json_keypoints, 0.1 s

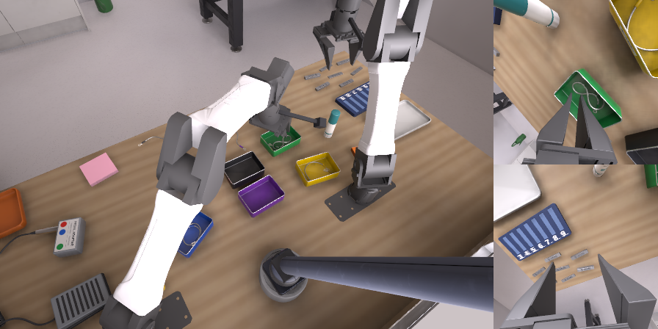R 381 -475 134, -1 0 -100, 25 97 0, 75. L 309 -235 38, 21 -34 -92, -47 79 -40, 14. Camera -82 149 646, 48 -31 -82, -53 -85 1
{"right": {"points": [381.8, -475.1, 254.2, 369.2, -521.4, 134.5, 392.8, -429.6, 134.0]}, "left": {"points": [283.5, -193.7, 147.7, 301.2, -221.2, 31.0, 317.0, -248.0, 44.7]}}

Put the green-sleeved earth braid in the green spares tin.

{"right": {"points": [381.6, -475.0, 254.2, 369.2, -521.2, 134.5, 392.7, -429.8, 134.0]}, "left": {"points": [283.2, -192.6, 180.2, 296.6, -213.1, 59.5, 322.4, -256.6, 82.6]}}
